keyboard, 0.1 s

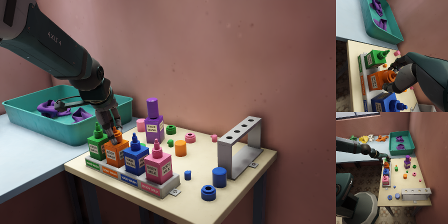R -173 355 783, 16 99 1, 1 -1 100, 39, tips 14 20 125, 24 73 126, 7 73 125. Base. Camera 1269, -3 35 93, 100 7 0

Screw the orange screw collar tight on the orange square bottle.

> i2 q8 l8 x1
